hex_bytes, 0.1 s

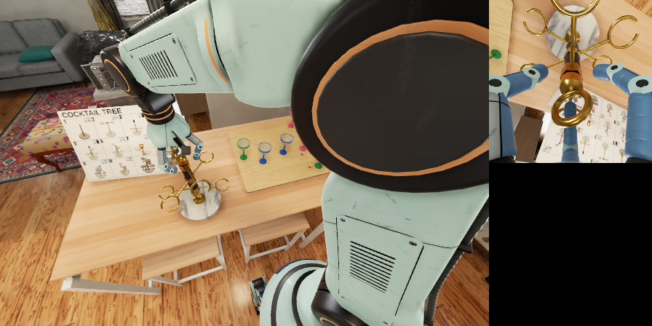R -179 381 315, -1 100 4, -99 0 -17, 61, tips 0 -39 146, 33 20 146, -34 19 146. Base. Head -16 52. Camera 1550, 0 79 62, 100 0 0

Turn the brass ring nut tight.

7FB8037EA7BC79E80390A800800800800800800800800800800800800800800
